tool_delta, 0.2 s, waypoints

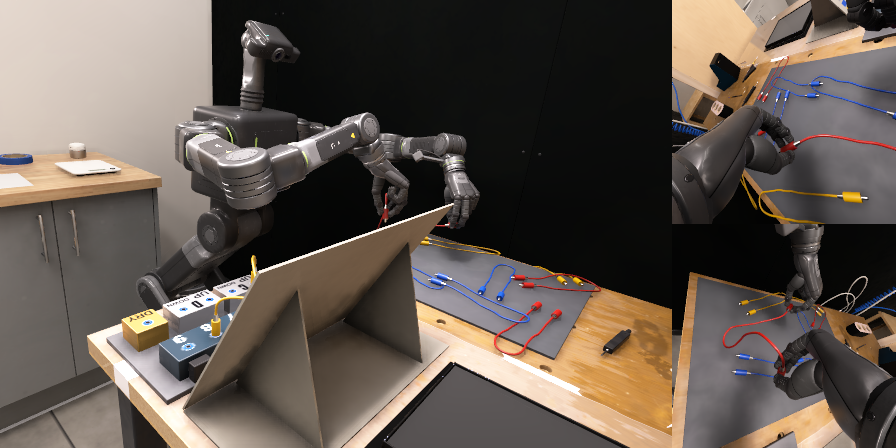R 151 281 989, -4 100 4, 97 3 23, 6, tips 15 35 123, 23 55 125, 6 57 125, -10 42 56, -22 42 51. L 353 321 1064, 6 100 -1, -18 2 98, 9, tips 15 -35 124, 25 -58 126, 6 -59 125, -10 -43 56, -22 -42 50. Base. Camera 1292, 3 32 95, 100 -8 0

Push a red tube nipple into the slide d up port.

R489487490499502501494t501511497i499494498m500493497r500501499l500500500 L495491549499505493491t502487496i499506498m500504497r500500500l501501501 B500500500
